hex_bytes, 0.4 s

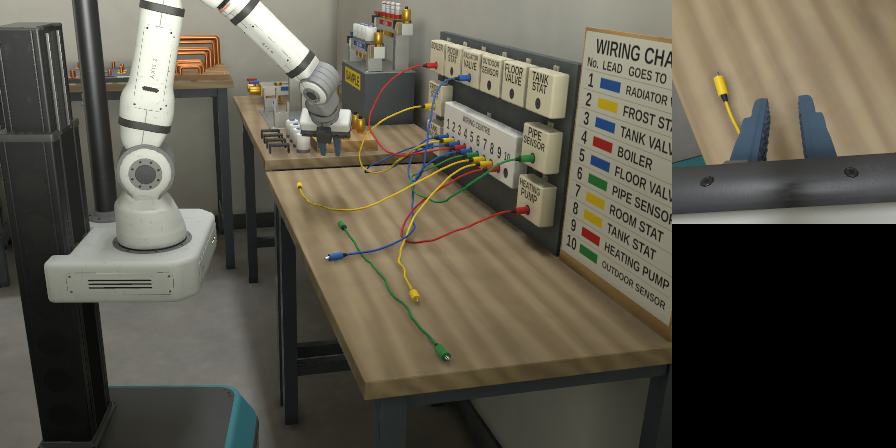R -11 407 1665, 10 79 61, 99 0 -16, 23. Base. Camera 526, 0 33 94, 100 0 0

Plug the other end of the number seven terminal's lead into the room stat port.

80B528A8DA0983B57CCAF800800800
